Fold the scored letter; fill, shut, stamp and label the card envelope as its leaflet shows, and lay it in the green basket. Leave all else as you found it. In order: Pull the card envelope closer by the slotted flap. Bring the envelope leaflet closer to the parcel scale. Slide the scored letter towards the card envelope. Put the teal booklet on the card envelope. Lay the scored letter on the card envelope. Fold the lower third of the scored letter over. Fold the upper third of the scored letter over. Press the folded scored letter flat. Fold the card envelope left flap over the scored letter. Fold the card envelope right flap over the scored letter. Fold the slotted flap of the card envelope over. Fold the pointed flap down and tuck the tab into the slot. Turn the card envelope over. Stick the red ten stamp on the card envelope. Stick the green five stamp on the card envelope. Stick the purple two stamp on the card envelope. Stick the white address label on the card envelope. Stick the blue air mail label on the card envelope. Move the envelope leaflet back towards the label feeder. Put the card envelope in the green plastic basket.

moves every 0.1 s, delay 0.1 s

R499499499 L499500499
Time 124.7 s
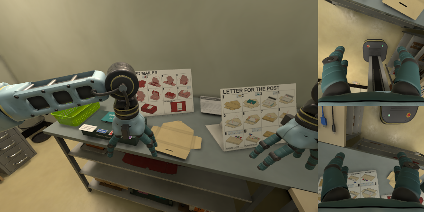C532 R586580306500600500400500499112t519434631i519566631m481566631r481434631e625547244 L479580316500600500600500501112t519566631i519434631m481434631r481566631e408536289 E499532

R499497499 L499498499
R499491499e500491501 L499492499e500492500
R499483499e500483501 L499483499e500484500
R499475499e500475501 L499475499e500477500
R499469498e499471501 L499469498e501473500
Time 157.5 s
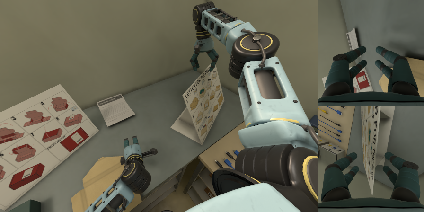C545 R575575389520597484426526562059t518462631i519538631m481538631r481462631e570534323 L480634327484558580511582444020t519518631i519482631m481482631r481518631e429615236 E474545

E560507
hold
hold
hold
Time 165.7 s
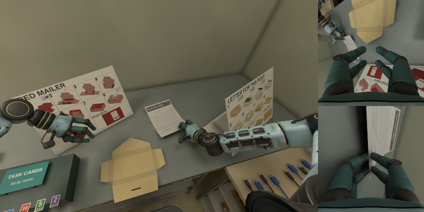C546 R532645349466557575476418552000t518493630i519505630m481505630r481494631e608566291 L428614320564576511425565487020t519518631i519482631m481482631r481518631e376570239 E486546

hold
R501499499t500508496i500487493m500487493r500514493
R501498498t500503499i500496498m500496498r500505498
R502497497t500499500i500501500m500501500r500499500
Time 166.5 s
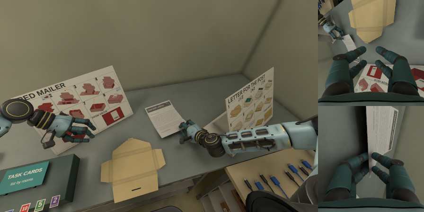C546 R533643346466557575476418552008t518487631i519511631m481512631r481488631e610565289 L428614319564576511425565487020t519518631i519482631m481482631r481518631e376570238 E486546

R508486483r500494500
R506478485
R504473489t500500501
R502478494
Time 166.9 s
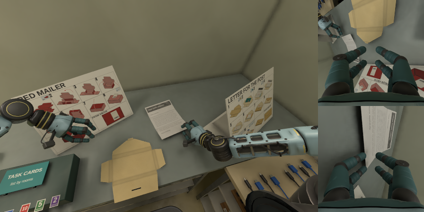C546 R535637341466558575476418552020t518482631i519518631m481518631r481482631e614562282 L428614319564576511425565487020t519518631i519482631m481482631r481518631e376570239 E486546

hold
hold
hold
hold
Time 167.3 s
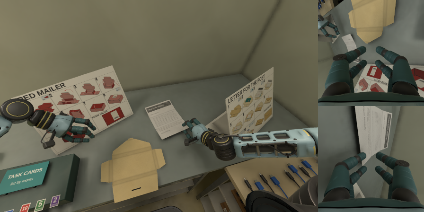C546 R535634341466558575476418552020t518482631i519518631m481518631r481482631e616561281 L428614319564576511425565487020t519518631i519482631m481482631r481518631e376570238 E486546

E502500
E516502
E543505
E577510
E609514
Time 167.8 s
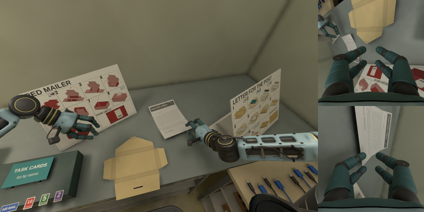C547 R547634337474557578482418555020t518482631i519518631m481518631r481482631e620561269 L437614326565576504424565495020t519518631i519482631m481482631r481518631e378570251 E492547

E632517
E643518
E641518
E626516
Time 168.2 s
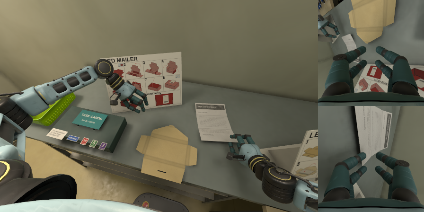C551 R595632296519557580514418556020t518482631i519518631m481518631r481482631e622559199 L497612346557576469433565536020t519518631i519482631m481482631r481518631e407569313 E524551

E599513
E564508
hold
hold
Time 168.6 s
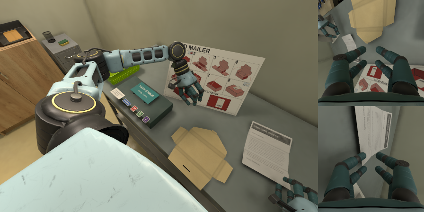C554 R613631253550557565535418546020t518482631i519518631m481518631r481482631e598558154 L543611337540576449453565560020t519518631i519482631m481482631r481518631e447568344 E548554

hold
hold
hold
hold
L491500504501493504500t500503500i500498500m500497500r500502500
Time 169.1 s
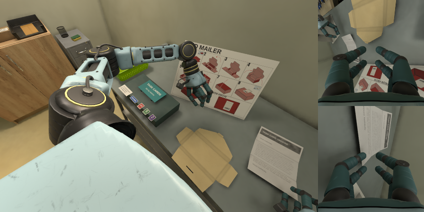C554 R614631250551557564536418545020t518482631i519518631m481518631r481482631e596558151 L546611336538576448455565561020t519518631i519482631m481482631r481518631e450568345 E549554

L482501509501486507500t500515500i500486500m500485500r500514500
L476501512501482509500t500526500i500474500m500474500r500526500
L474501513501480509500t500533500i500466500m500466500r500535500
L474501513501480510500t500528500i500470500m500470500r500530500
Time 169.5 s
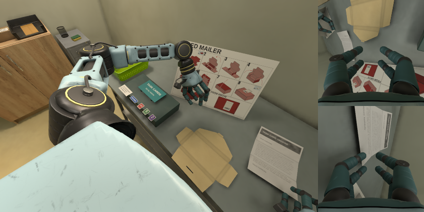C554 R614631250551557564536418545020t518482631i519518631m481518631r481482631e596558151 L540612340540580455441560554057t519538632i519465632m481465631r481535632e443564344 E549554

L475502513501480510500t500517499
L475502513501481510500r500509499
L475502513501481510500
L475501514501480510500
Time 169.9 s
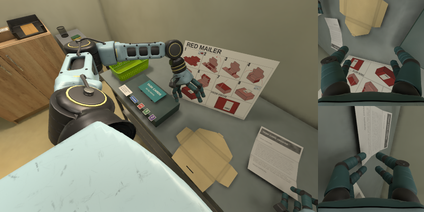C554 R614631250551557564536418545020t518482631i519518631m481518631r481482631e596558151 L531613345540585466423551538103t519560631i519441632m481441631r481559632e435560342 E549554

L475501513501480510500
L475501513501480510500
L475502513501481510500
L475502514501481510500
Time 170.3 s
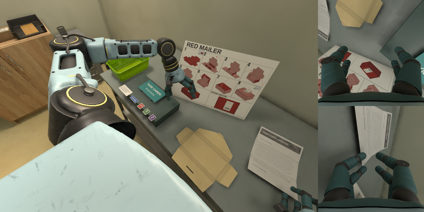C554 R614631250551557564536418545020t518482631i519518631m481518631r481482631e596558151 L523613350536590476410541517103t519560631i519440631m481440631r481560631e430556340 E549554

L476502513501480510500
L476501513501480510500
L476501513501480510500
L476501513501481510500
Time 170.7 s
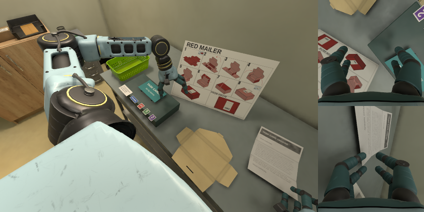C554 R614631250551557564536418545020t518482631i519518631m481518631r481482631e596558151 L514614355530594485405529495103t519560631i519440631m481440631r481560631e426553337 E549554

L475502514502480510500
L475502514502480510500
L475502514502480510500
L476501513501481510500
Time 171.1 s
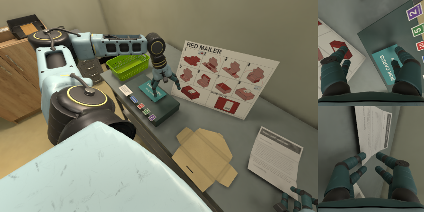C554 R614631250551557564536418545020t518482631i519518631m481518631r481482631e596558151 L506615360521598493406518472103t519560631i519440631m481440631r481560631e423551336 E549554

L476501513501481510500
L476501513501480510500
L476502514501480510500
L476502514501480510500
